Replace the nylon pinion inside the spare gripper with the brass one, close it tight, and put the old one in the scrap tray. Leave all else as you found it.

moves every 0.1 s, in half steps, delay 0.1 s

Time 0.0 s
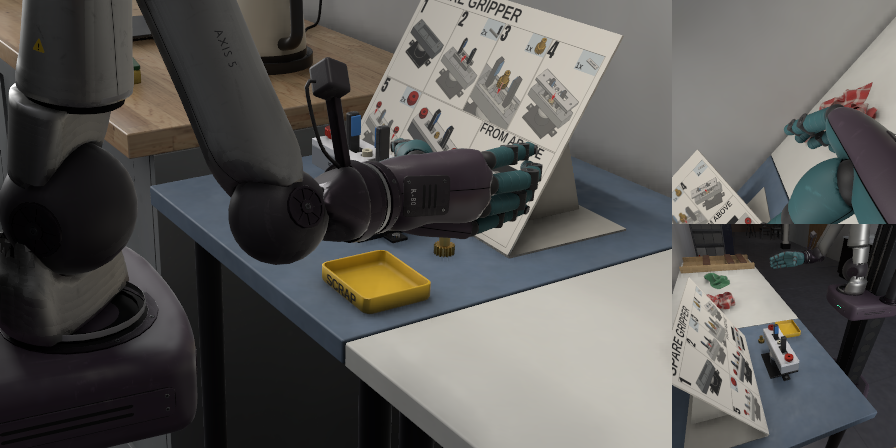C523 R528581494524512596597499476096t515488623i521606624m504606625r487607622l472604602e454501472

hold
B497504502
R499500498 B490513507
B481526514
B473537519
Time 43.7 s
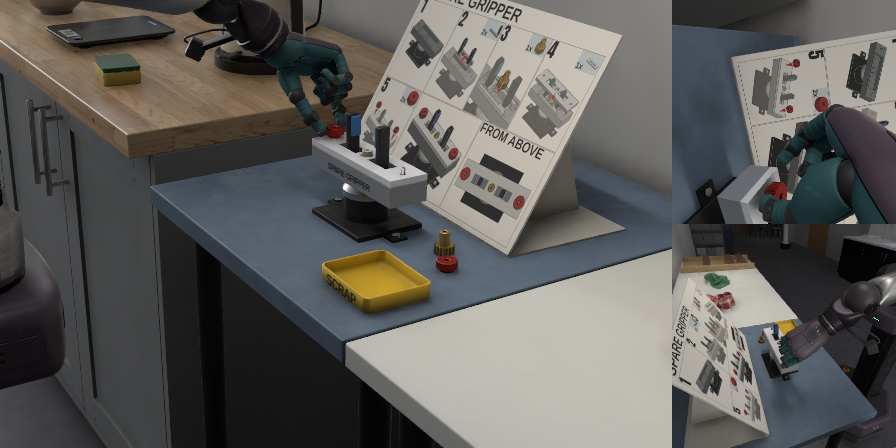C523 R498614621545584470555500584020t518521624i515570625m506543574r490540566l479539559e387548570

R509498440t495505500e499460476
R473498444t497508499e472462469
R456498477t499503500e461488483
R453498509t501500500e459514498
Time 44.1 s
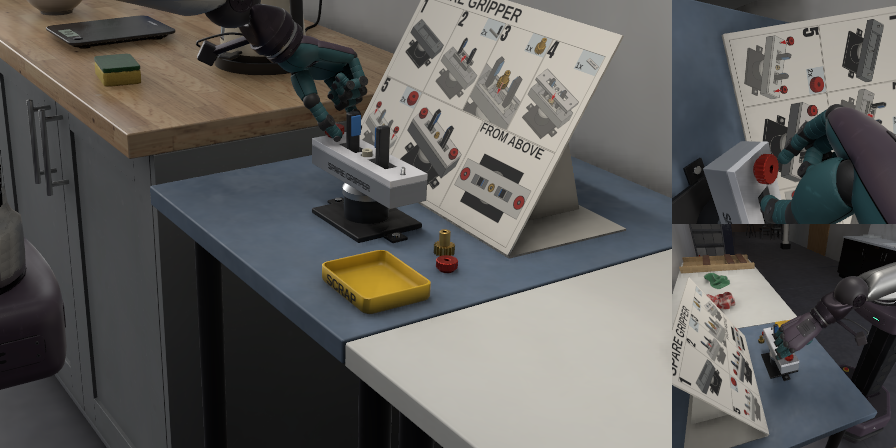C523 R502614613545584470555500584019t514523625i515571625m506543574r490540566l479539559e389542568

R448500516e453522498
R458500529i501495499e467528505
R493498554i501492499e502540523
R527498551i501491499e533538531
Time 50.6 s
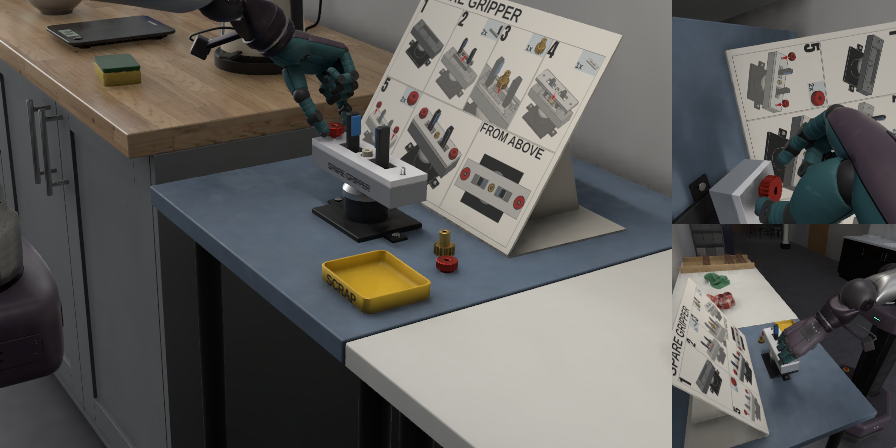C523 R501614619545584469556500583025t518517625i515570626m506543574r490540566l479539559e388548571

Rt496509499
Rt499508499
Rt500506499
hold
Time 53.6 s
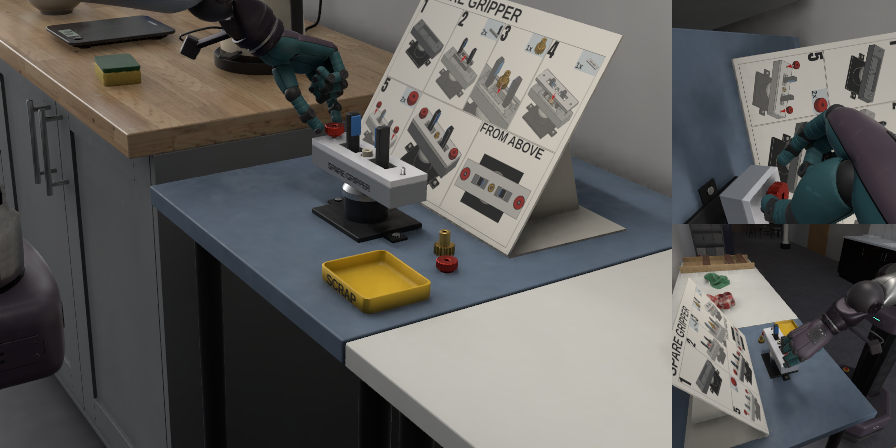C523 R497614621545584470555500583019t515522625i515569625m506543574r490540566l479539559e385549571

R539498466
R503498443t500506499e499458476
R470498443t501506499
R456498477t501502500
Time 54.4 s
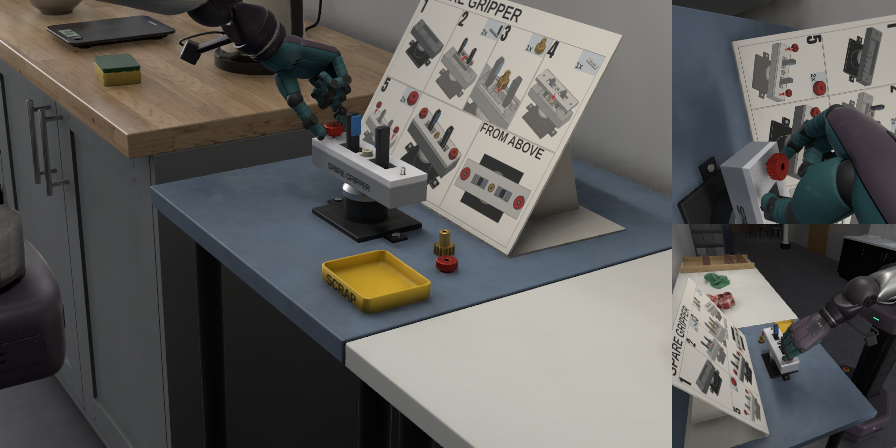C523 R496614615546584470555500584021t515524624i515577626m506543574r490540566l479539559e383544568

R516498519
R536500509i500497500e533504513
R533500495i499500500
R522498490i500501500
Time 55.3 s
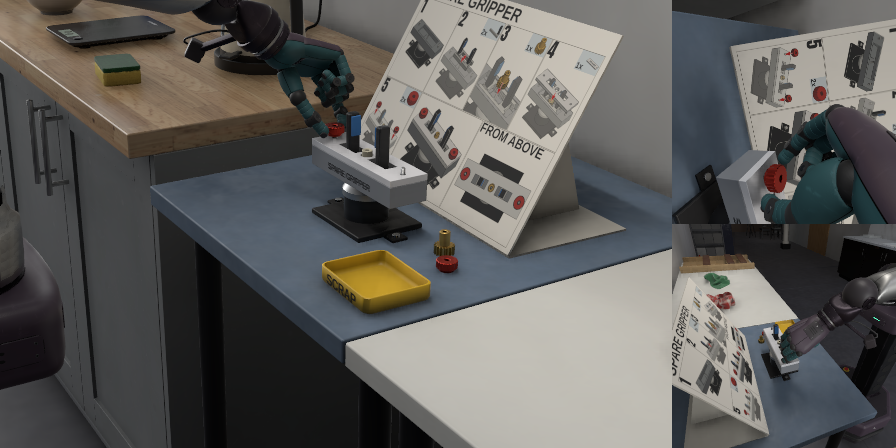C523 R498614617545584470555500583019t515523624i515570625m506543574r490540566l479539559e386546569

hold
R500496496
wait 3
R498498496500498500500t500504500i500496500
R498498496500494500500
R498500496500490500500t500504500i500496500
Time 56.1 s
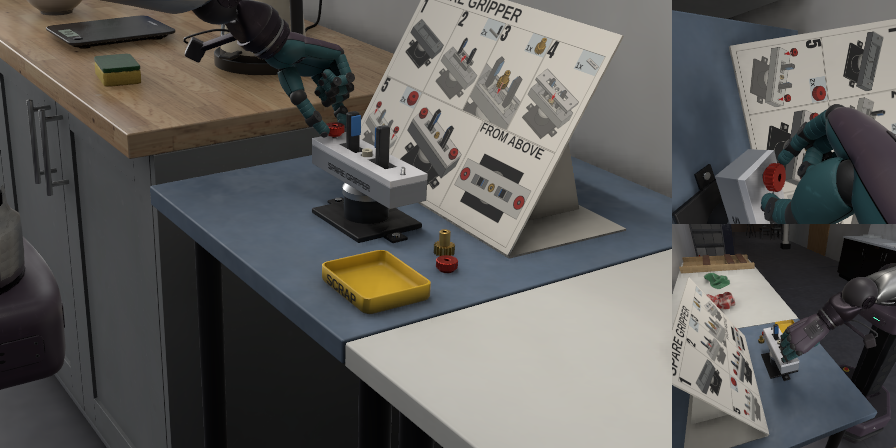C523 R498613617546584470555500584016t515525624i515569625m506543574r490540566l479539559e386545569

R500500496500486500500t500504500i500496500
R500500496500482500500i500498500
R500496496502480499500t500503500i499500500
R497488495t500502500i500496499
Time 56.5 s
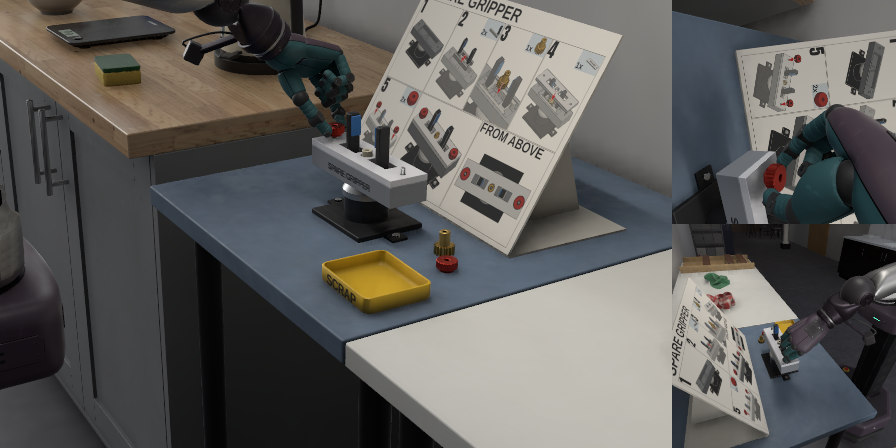C523 R498614617547584473549500587012t515528624i515567626m506543574r490540566l479539559e388541567

R498482496t500506499i501491498m500500498r500500498l500500499
R498476496500496500500t500506498m500500497r500500497l500500497
R499478498t500507498m500500497
R499484498t501509498i501491498m500500497r500500497
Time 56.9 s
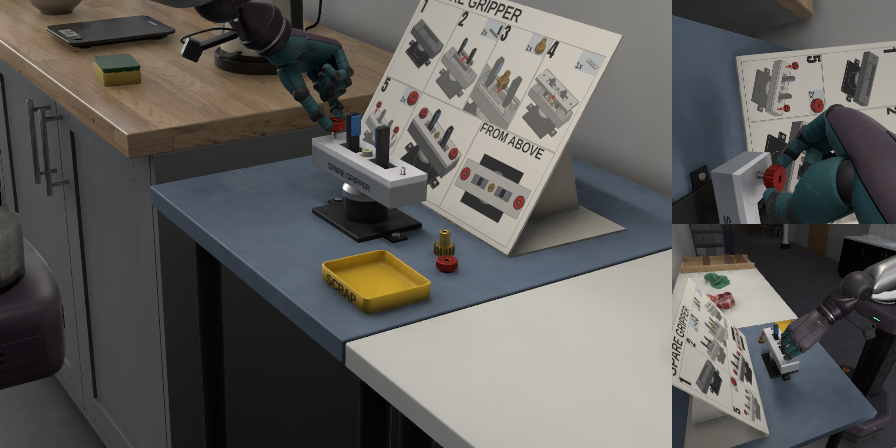C523 R498611616549584476543500590011t515528624i516565625m506543572r490540564l479539557e391536563

R499490498m500500497r500500497l501501498
Rm500500497l501501498
Rm500500497r500500497l501501498
Rt500509498m500500497l500500498
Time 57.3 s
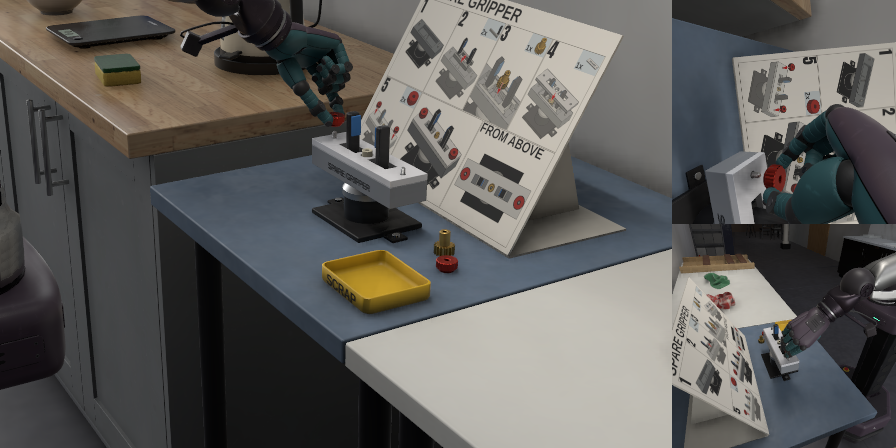C523 R498610617549584476543500590010t515529624i515565625m506543569r490540561l479540555e390535563

Rm500500497r500501497l500500498
R499492498
R494482501m500500497r500501498l500501498
R479482512
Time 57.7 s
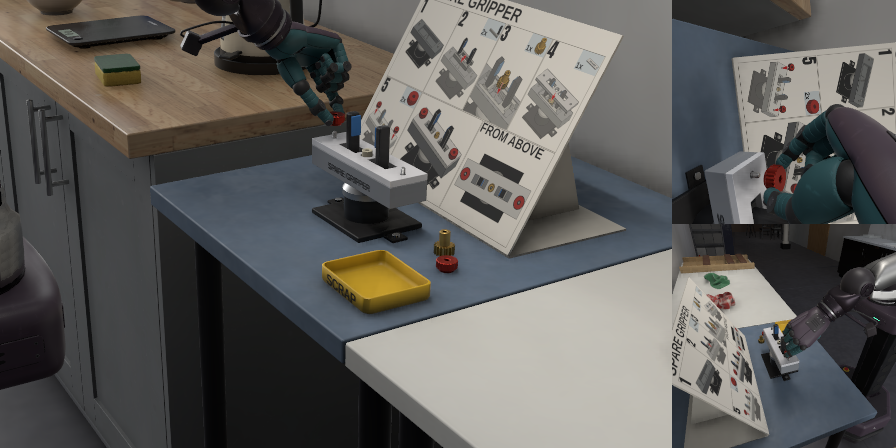C523 R498609617549584476543500590010t515529624i515565625m506543565r490541558l479540553e390535563

R458494532500502500500
R444524545499502498500t501509498m500501499r499501499l500501499e451554523
R441564548498504496500e451572532
R452594539498504496500
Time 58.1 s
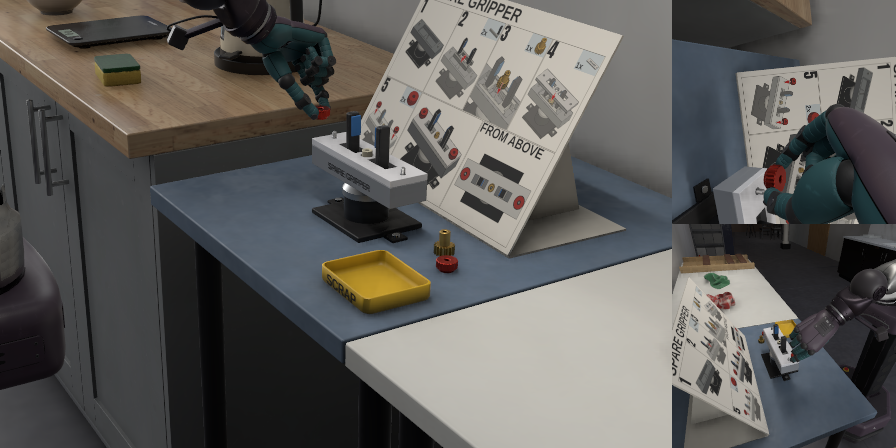C523 R492610622549584476544500590011t515529624i515565625m506544563r490541557l478542551e385539564

R466612525496504497500m500501500r500502499
R480608514
R487596506499502498500
R495574503
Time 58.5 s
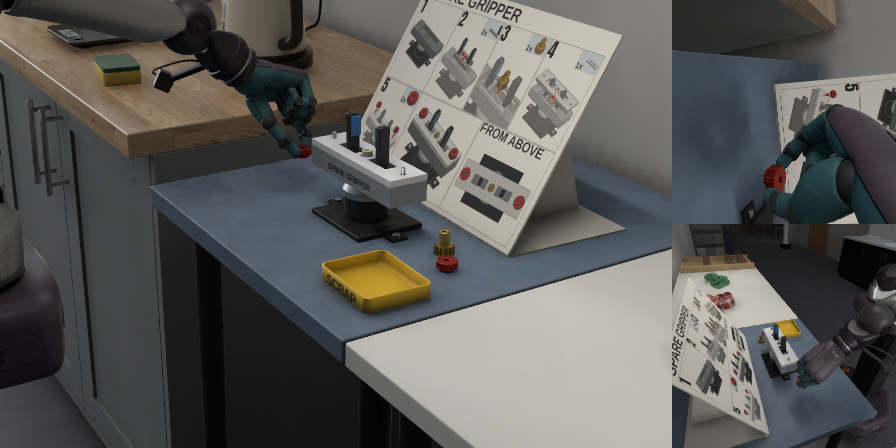C523 R487625626550582473545501589011t515529624i515565625m506545563r490543556l478542551e380551570

R497554499
R499538498
R499526498
R499518498
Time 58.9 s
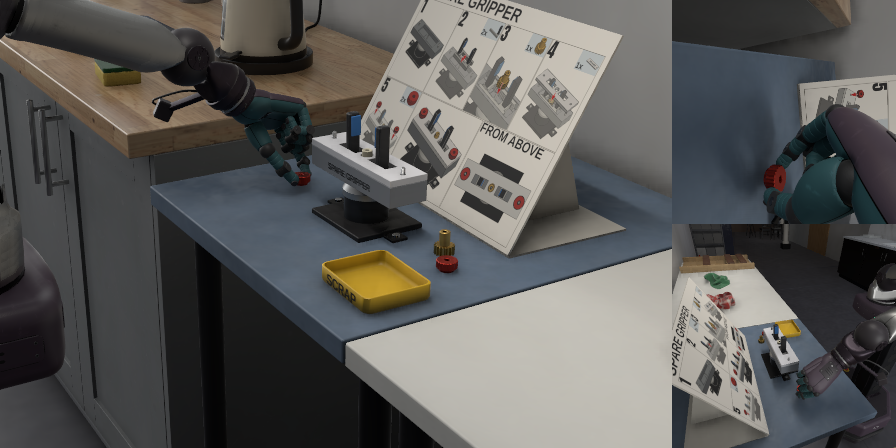C523 R486636627550582473546501589011t515529624i515565625m506545563r490543556l478542551e380557573

hold
hold
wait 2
Rt501505499i501496499
Rt500501500i500499500
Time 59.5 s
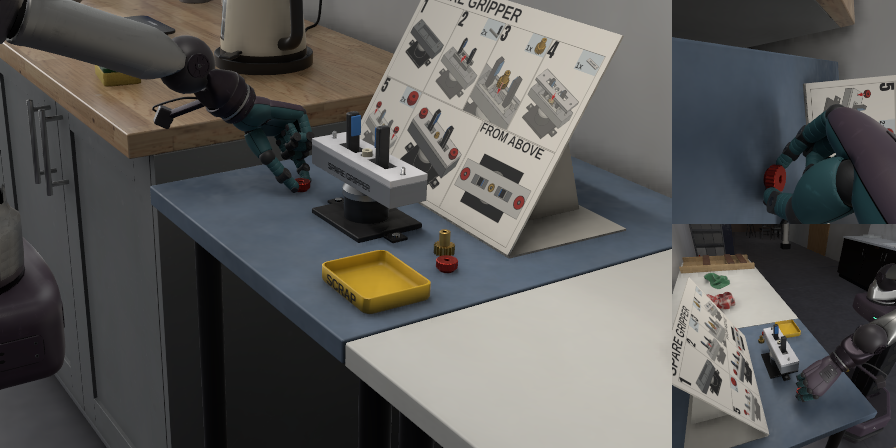C523 R486638627550582473546501589011t515529624i515565625m506545563r490543556l478542551e380559573

R500496496t500498500i500502500
Rt500496500i500504500e500498500
Rt500489500i500510500m500499503r500499502l500499501
Rt500478500i500521500m500499507r500496503l501497503
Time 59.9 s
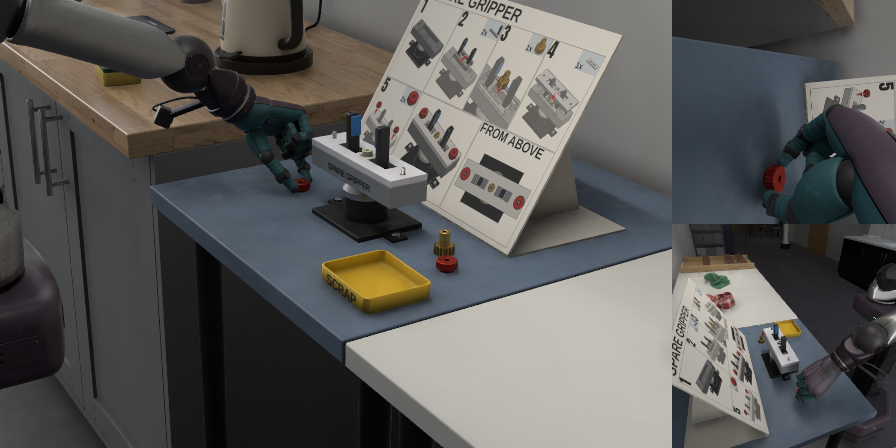C523 R486638627550582473546501589016t515526625i515568626m506545563r490543556l478542551e381558573

R499498498m500498507r500499505l500499504
Rm500499507r500499504l500499503
Rm500500505r500501505l500499506
Rt500499500r500499505
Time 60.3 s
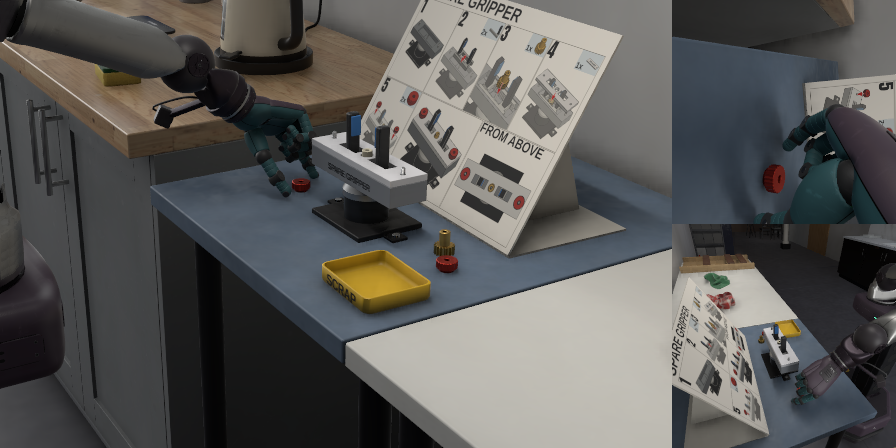C523 R486638627550582473546501589045t515506625i515588626m506543571r490541561l478540555e381558573

R499492498r500499504
R499484498r500500502
R500464496500504500500r500500501e495492494
R502440495501510502500e489490492
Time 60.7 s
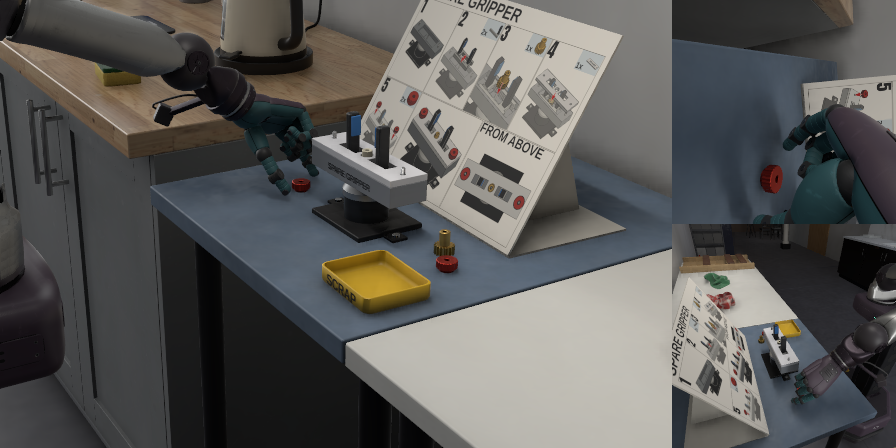C523 R486636627550582473546501589046t515505625i515588626m506544574r490540565l478539559e380558573

R510414489504518505500e487490491
R517394481508526507500e489490492
R530388466509534509500m500500501e500488496
R544392448509540509500e511490499
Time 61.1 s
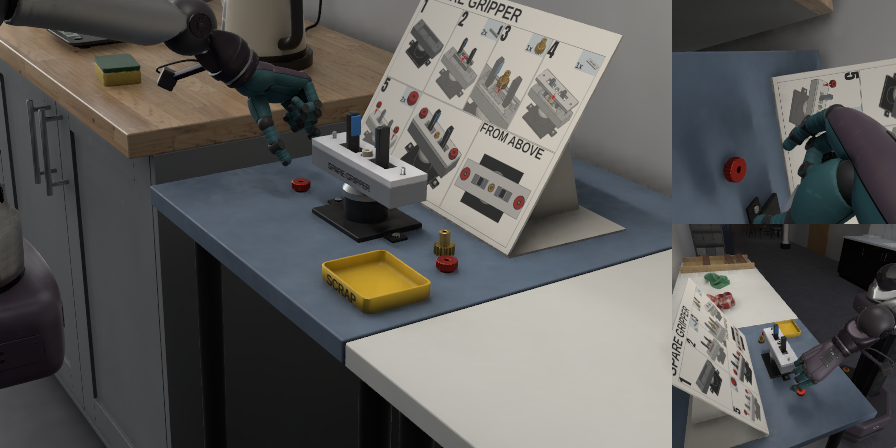C523 R488623625545584471555500584046t515505625i515588626m506544574r490540566l478539559e379556572

R558408432510544511500e522504509
R570428420510544511500e534508515
R575448412510542511500e545504516
R577466412509538509500e551496513
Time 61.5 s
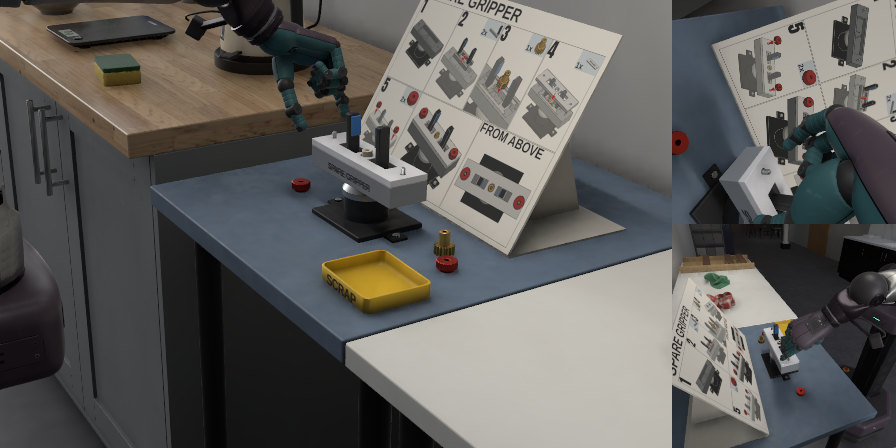C523 R495610617534588466571499571046t515505625i515588626m506544575r490540566l478539559e382555572

R573484416508534507500e550496511
R561502428507526505500
R545514445504518505500
R527518465504512503500
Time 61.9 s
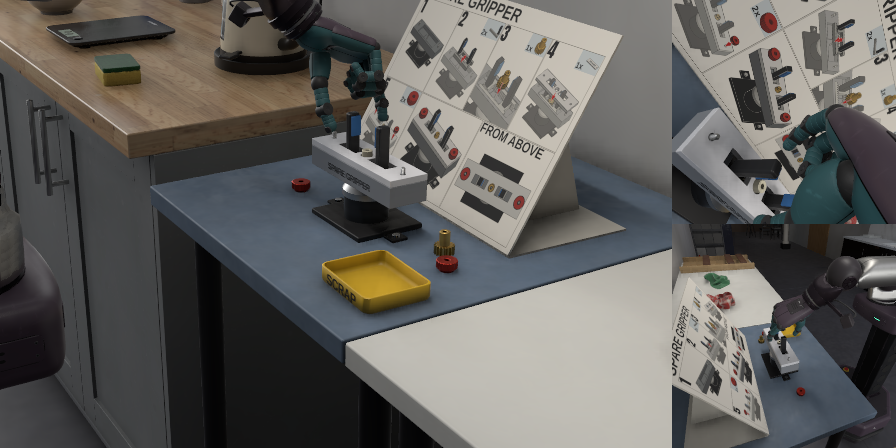C523 R507607602523591465584500555046t515505625i515588626m506544575r490540566l478539559e390554574

R515516480
R506510490
hold
hold
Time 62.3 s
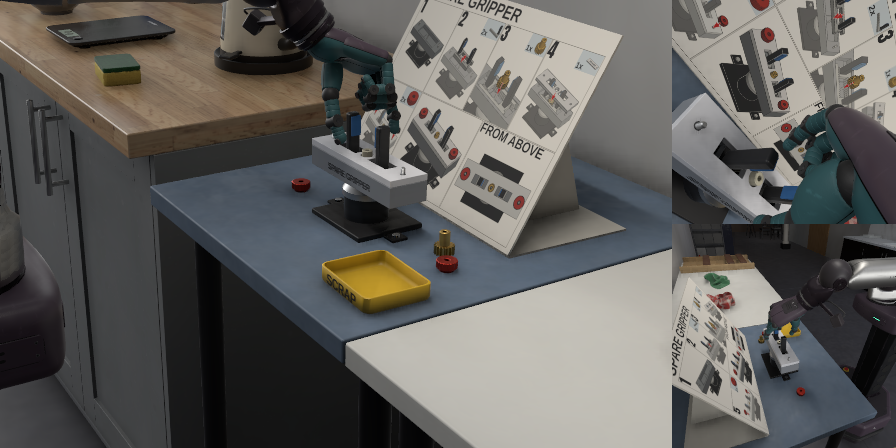C523 R510610599520592465586500551046t515505625i515588626m506544575r490540566l478539559e393555575

hold
R498510496
R498520496
R497532499
R497536499499498498500
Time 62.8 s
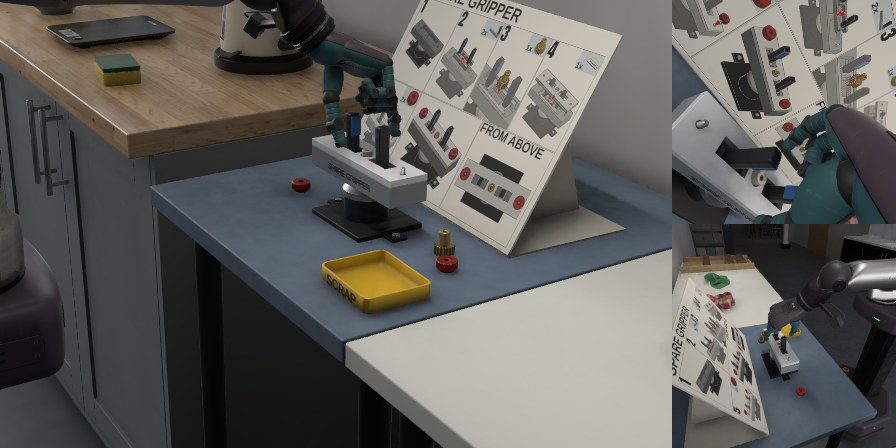C523 R510611599521591465586500551046t515505625i515588626m506544575r490540566l478539559e393555575

R499532498
R498526496
R498516496500500500500
hold
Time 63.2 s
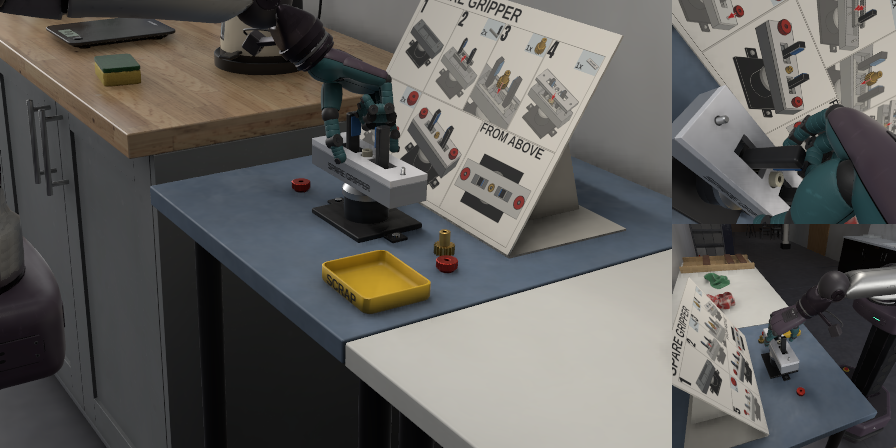C523 R510617599521591465585500552046t515505625i515588626m506544575r490540566l478539559e392558576

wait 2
R501498497
hold
Rt500503500i499496500
hold
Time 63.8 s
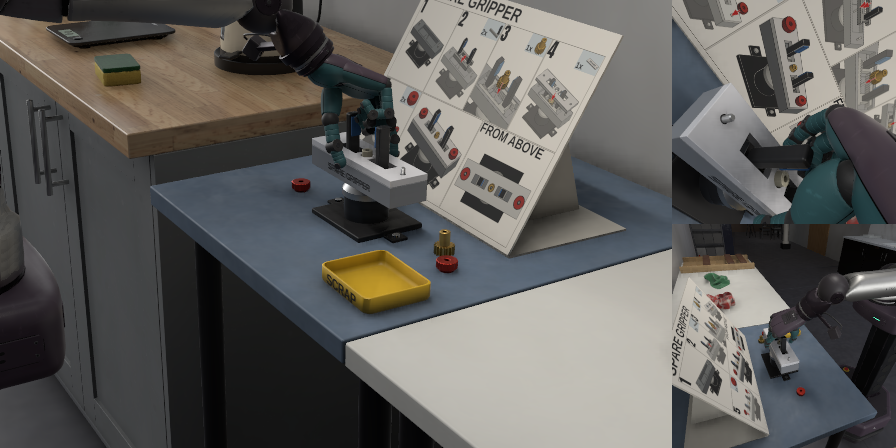C523 R510618599521591465586500552046t515505625i515588626m506544575r490540566l478539559e393559576

Rt500503500i500496500
Rt500503500i500496500
Rt500503500i500496500
Rt500503500i500496500
Rt500503500i500495500
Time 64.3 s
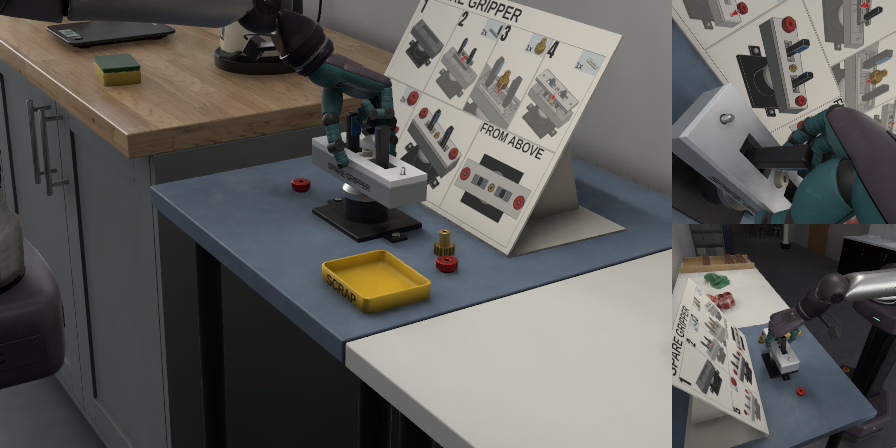C523 R510618599521591465586500552038t515509625i515582626m506544575r490540566l478539559e393559576

Rt500503500i500495500
Rt500499500i501500500
Rt501506499i501493499m500500499
Rt501515499i502485498m500500497r500500497l501501498
Rt501521497i502479496l501501497
R499492498m500500497r500500497
R499482498t501522497i502478496m500500497r500500497l501500498
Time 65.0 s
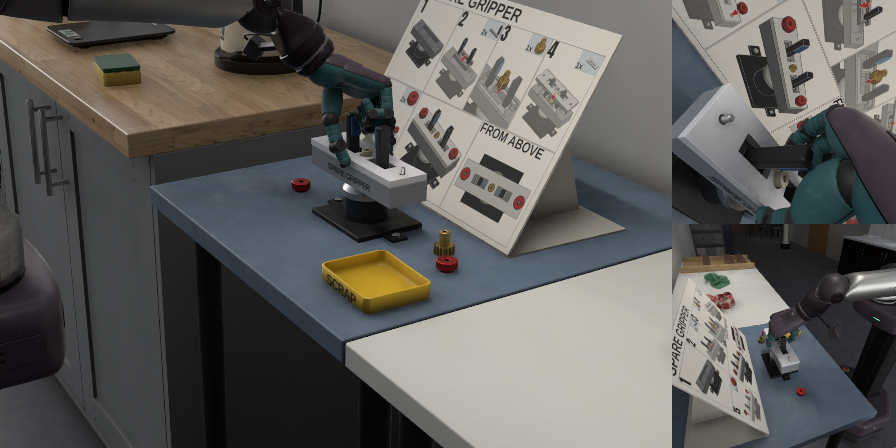C523 R510618599521591465586500552033t515512624i515578625m506544572r490540563l479540557e393559576

R499468498m500500497r500500497l501500498
R498458496m500500497l500500498e498480492
R498452496m500500497r500500497l500500498e500476491
R498450496
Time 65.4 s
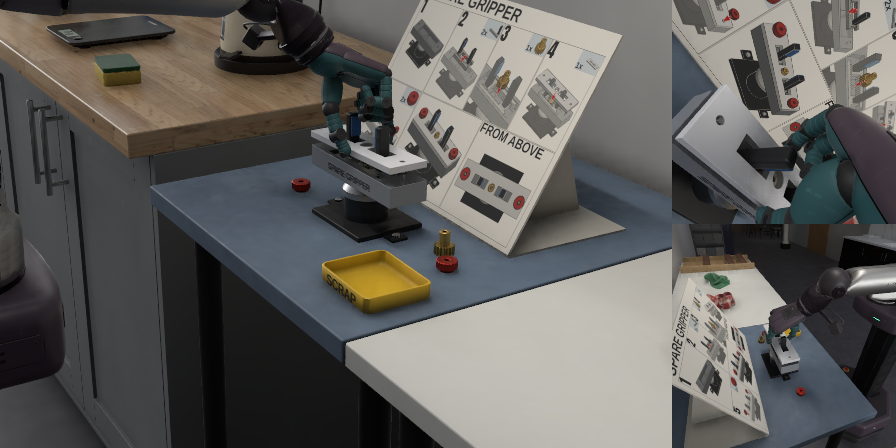C523 R510613599521591465585500552033t515512625i515577626m506544568r490540560l479540555e393557576

R499448498m500500497r500501497l500501498
R499448498
R499452498m500500497l500501498
R501458497
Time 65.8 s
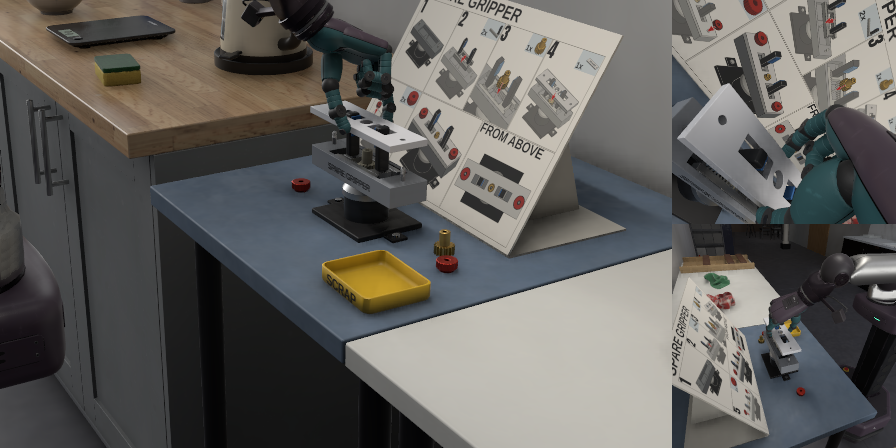C523 R510606599521591465585500552033t515512625i515577626m506544565r490541557l479541552e393554574

R500468496m500501498r499501499l500501499
hold
hold
Rr500502499
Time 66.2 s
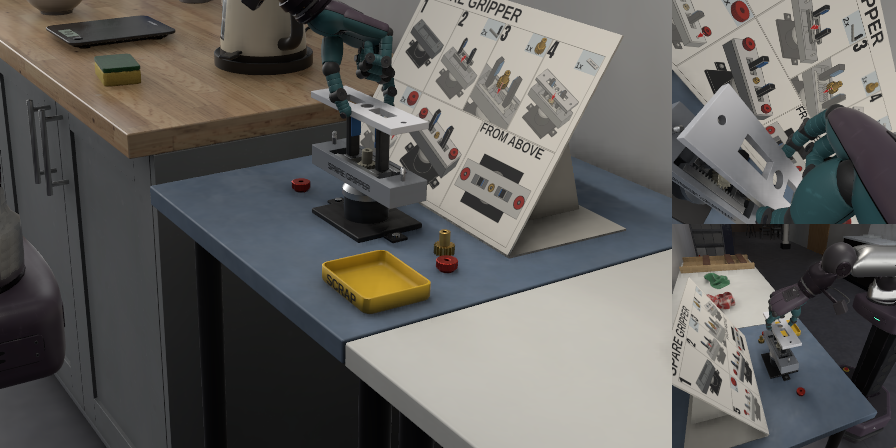C523 R510601599521591465586500552034t515512625i515577626m506545563r490542556l478542551e393552574

hold
hold
R493486495
R486476489
R458480473
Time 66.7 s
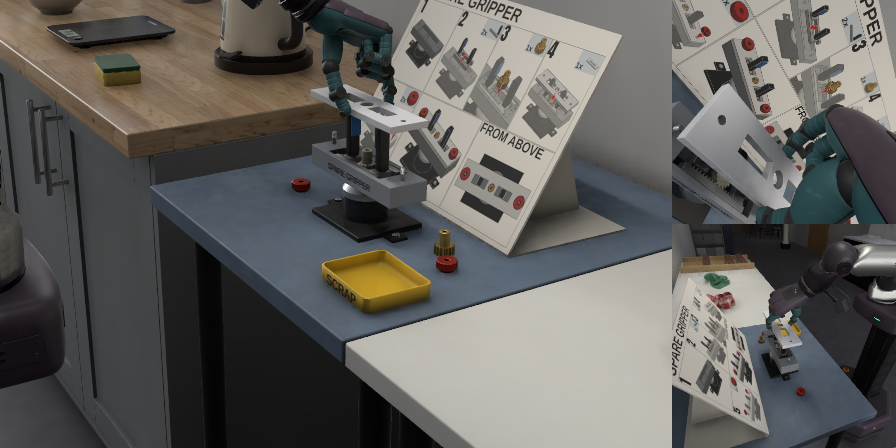C523 R510600599521591465586500552034t515512625i515577626m506545563r490543556l478542551e393552574

R432498455e428480470
R410530441
R402560436
R410590441
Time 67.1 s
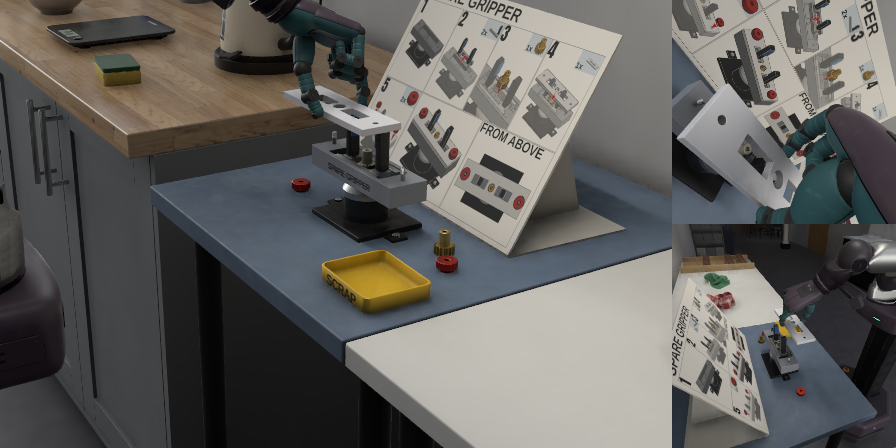C523 R499601593521591465585500552034t515512625i515577626m506545563r490543556l478542551e383549570

R422608449e427522478
R440620458
R456622468
R473614480
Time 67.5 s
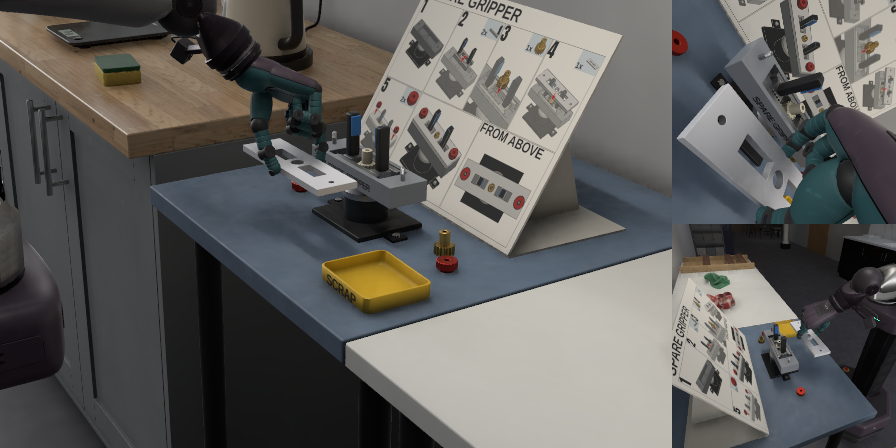C523 R487618585521591465585500552034t515512625i515577626m506545563r490543556l478542551e371552566

R485600487e502528514
R494576492e509520514
R497554495
R499536498
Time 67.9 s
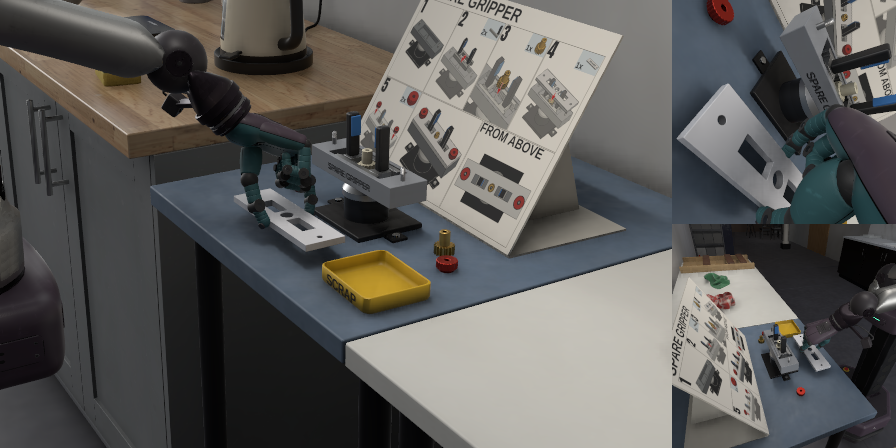C523 R484634584521591465586500552034t515512625i515577626m506545563r490543556l478542551e370556568

R499526498
hold
hold
hold
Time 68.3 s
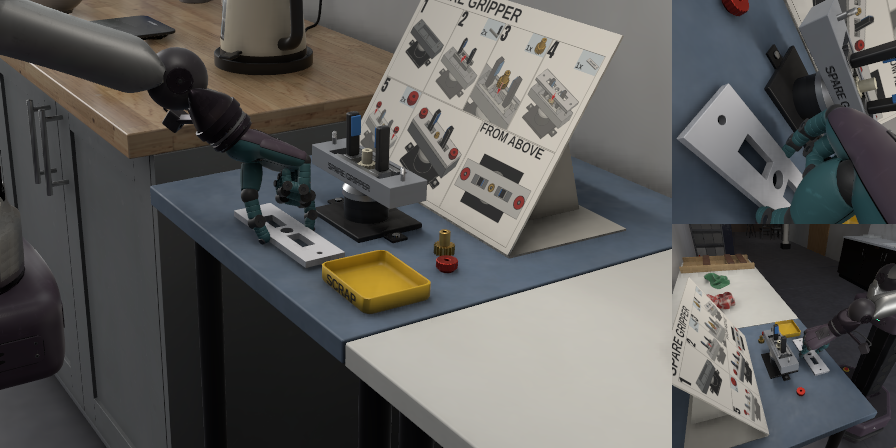C523 R484638584521591465586500552034t515512625i515577626m506545563r490543556l478542551e371558569

hold
Rt501511499i501489499
Rt500499500i500499500
Rt500498500i500502500
Rt500496500i500504500
Rt500493500i500511500m500499503r500499502l500499501
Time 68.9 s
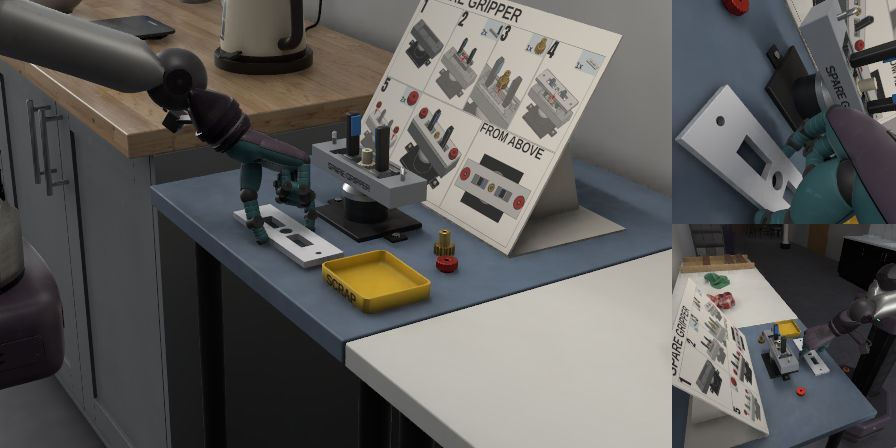C523 R484638584521591465585500552037t515509625i515578626m506545563r490543556l478542551e371558569

Ri500512500m500499507r500496504l500500503
Rt500498500i500511499m500499508r500499505l500499503
Ri500503500m500500506r500499503l501498506
R499494498t500502500i500498500m500500505r500501505
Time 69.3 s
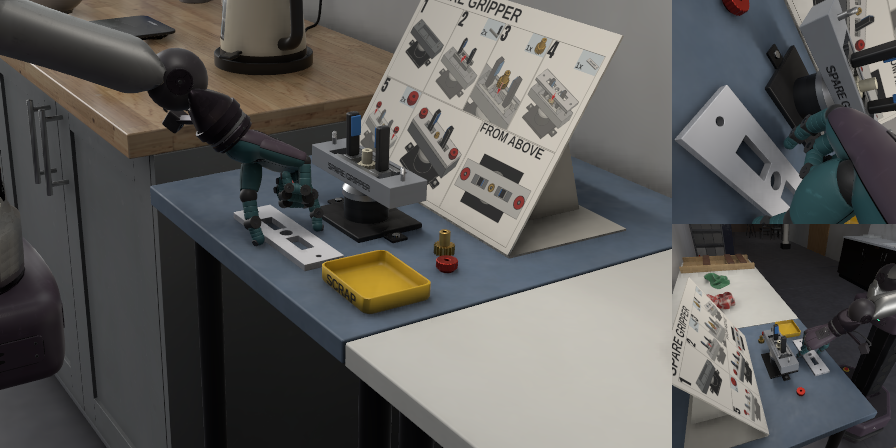C523 R484638584521591465586500552048t515504625i515591625m506543570r490541560l478541554e371558569

R499484498l500500503
R499466498l500500502
R499446498502498499500i500499500r500500502
R502422499
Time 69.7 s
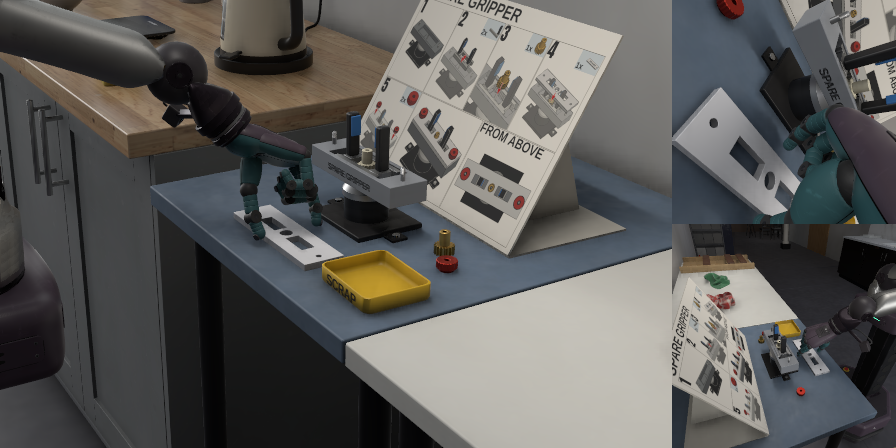C523 R484635584521591465585500552046t515505625i515588626m506543574r490541564l478539559e370558569

R507400501500494500500r500499501l501500501e495454476
R520384508500492500500r500499501
R536380518501490502500
R552386530501490502500
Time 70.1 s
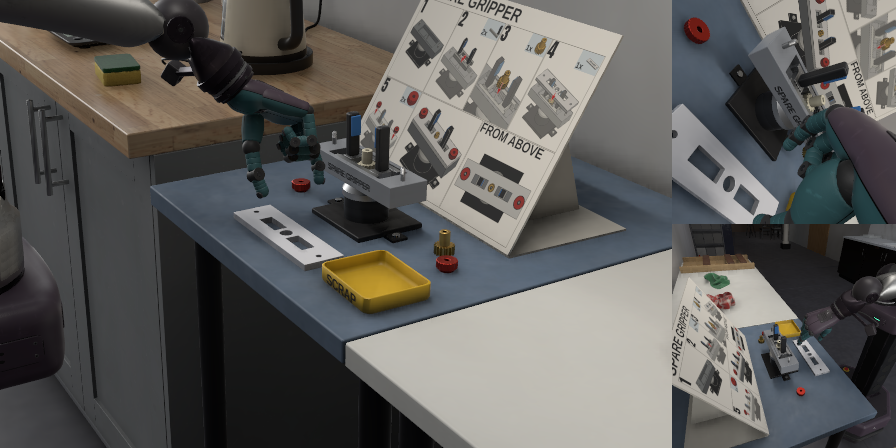C523 R486620585522591466584500555045t515505625i515588626m506543574r490540566l479539560e369551565

R570396539500488500500
R581414548500488500500e579470515
R589434550500490500500e590478521
R583462549500492500500
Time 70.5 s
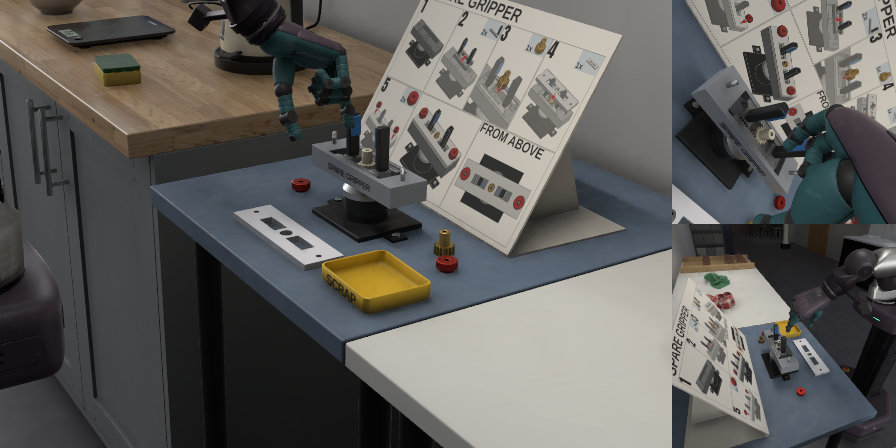C523 R497604592524592467580500560045t515505625i515588626m506543574r490540566l479539560e378545566

R574490542502494499500
R552510530502494499500
R530518517
R514518506
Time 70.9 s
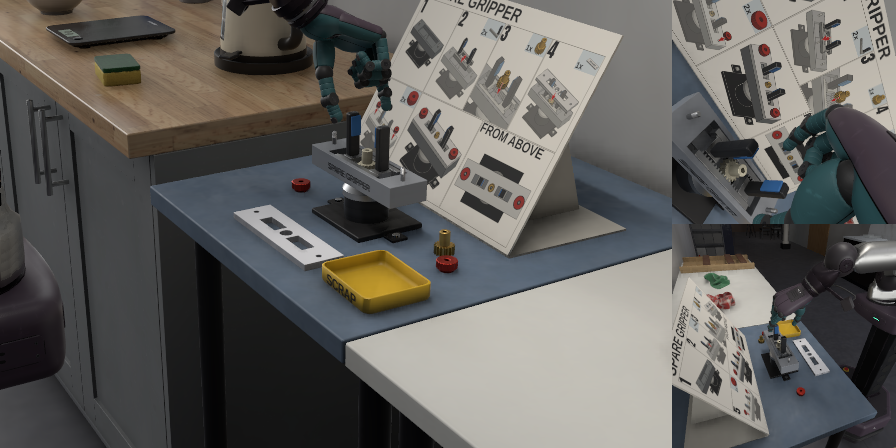C523 R508602598525592468578501563045t515505625i515588626m506543574r490540566l479539560e391545570

hold
hold
hold
hold
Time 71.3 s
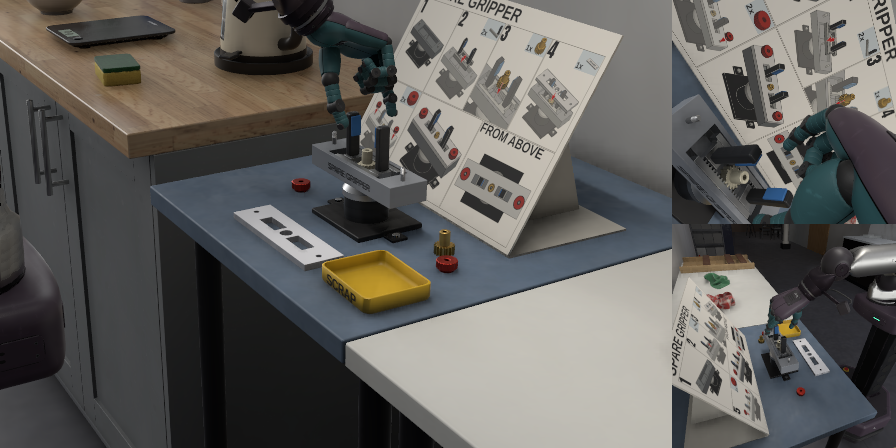C523 R510604599525592469578500563045t515505625i515588626m506543574r490540566l479539560e393546570

hold
R499506498t500504500i500496500
R499512498
R499520498i500496500
R499522498t500503500i500495500
R501524497t500503500
